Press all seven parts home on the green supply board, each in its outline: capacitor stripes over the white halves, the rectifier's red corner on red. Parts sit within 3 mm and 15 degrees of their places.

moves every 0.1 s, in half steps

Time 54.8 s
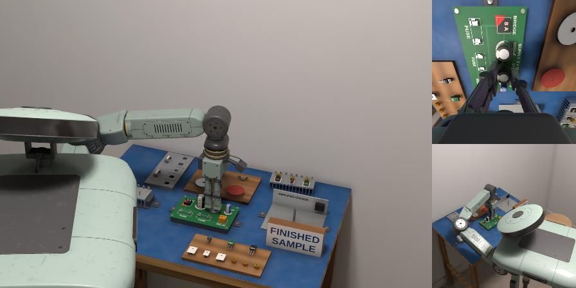C528 R505772669502600500532499595023e415728674

R500538500
R500530500
R500522500
R500512500
R500504500
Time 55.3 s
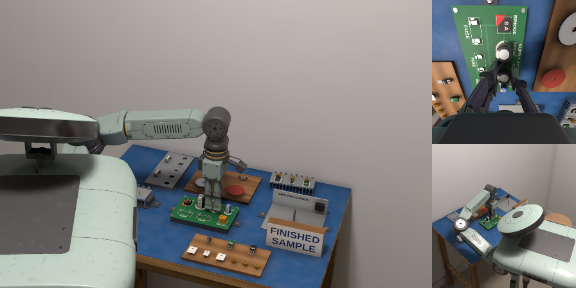C528 R505772669502600500532499595023e415729674

R500498500
R500496500
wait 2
R500500500500500500500
hold
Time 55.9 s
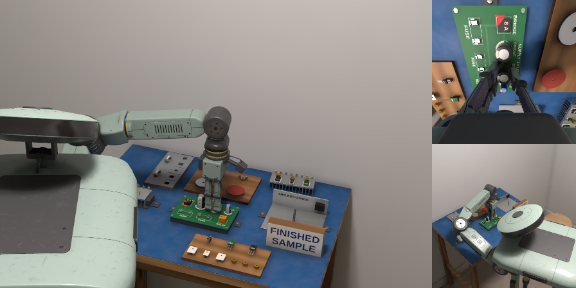C528 R505772670501600499532500595023e415728674

hold
hold
R500500500500500500510
hold
hold
